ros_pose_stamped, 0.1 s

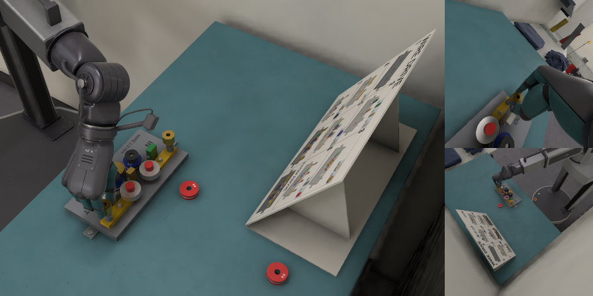R 722 -152 74, 1 2 -100, 40 -92 -1, 4, tips 16 31 122, 16 65 123, 7 33 71, -8 28 65, -17 31 56. Base. Camera 1230 -417 890, -41 48 -77, 75 66 1
pose: {position: {x: 0.7224, y: -0.1516, z: 0.0738}, orientation: {x: -0.979, y: -0.205, z: -0.007, w: 0.008}}
gripper: {position: 0.0036}
thumb: {thumb_x: 0.0159, thumb_y: 0.0305, thumb_z: 0.1218}
index: {index_x: 0.0156, index_y: 0.0654, index_z: 0.1227}
middle: {middle_x: 0.0066, middle_y: 0.0328, middle_z: 0.0705}
ring: {ring_x: -0.0082, ring_y: 0.0283, ring_z: 0.0648}
little: {little_x: -0.0169, little_y: 0.0313, little_z: 0.0563}
base: {forward: 0.0000, left: 0.0000, turn_left: 0.000}

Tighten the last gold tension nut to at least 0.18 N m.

pose: {position: {x: 0.7219, y: -0.1520, z: 0.0739}, orientation: {x: -1.000, y: -0.030, z: 0.001, w: 0.001}}
gripper: {position: 0.0000}
thumb: {thumb_x: 0.0171, thumb_y: 0.0472, thumb_z: 0.1163}
index: {index_x: 0.0183, index_y: 0.0459, index_z: 0.1176}
middle: {middle_x: 0.0066, middle_y: 0.0328, middle_z: 0.0704}
ring: {ring_x: -0.0084, ring_y: 0.0284, ring_z: 0.0638}
little: {little_x: -0.0166, little_y: 0.0313, little_z: 0.0571}
base: {forward: 0.0001, left: 0.0001, turn_left: 0.000}
